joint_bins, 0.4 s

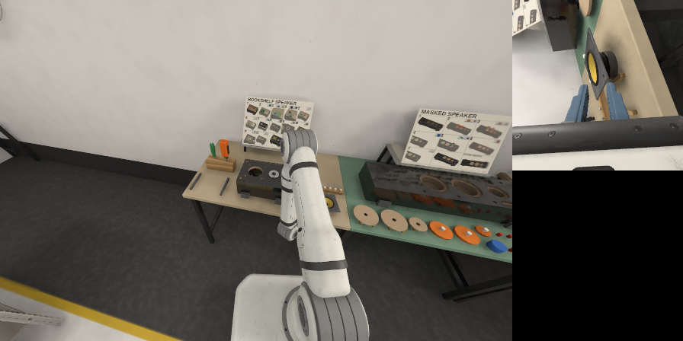R joints -6 61 137 -128 82 105, 485 -126 73, 62 -71 -33, -22 24 -95, 24. Torso joints 541. Base. Head 2 44. Camera 6 153 816, 72 3 -70, 4 -100 0

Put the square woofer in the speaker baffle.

133 135 127 113 135 130 56 128 128 128 128 128 128
